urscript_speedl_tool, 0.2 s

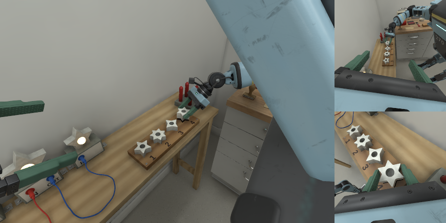R 71 508 631, -68 69 -22, -31 0 95, 60. L -194 196 197, 55 40 74, 66 34 -67, 110. Base. Camera 566, -1 62 78, 100 1 0

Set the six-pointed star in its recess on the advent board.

speedl(in_tool([-0.006, 0.001, 0.005, 0.01, 0.02, -0.02]), a=5) # right
rq_move(140) # right
speedl(in_tool([0.000, 0.000, 0.000, 0.00, 0.00, 0.00]), a=5) # left
rq_move(0) # left
set_base([0.000, 0.000, 0.00])
